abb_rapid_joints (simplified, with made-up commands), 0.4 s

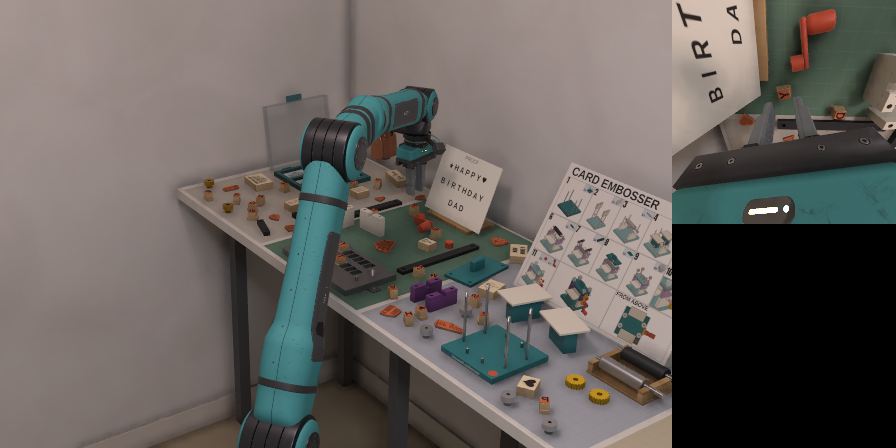R joints -12 23 78 0 78 -72, 872 169 872, 0 0 -100, -99 11 0, 27. Camera -1311 -1061 1904, 75 51 -41, 56 -83 0
MoveAbsJ [-11.8,23.5,78.1,0.0,78.2,-71.7], v10, fine, tool0;
g_MoveTo 27.0;

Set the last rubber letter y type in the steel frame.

MoveAbsJ [-11.8,23.9,80.3,0.0,75.6,-71.7], v50, fine, tool0;
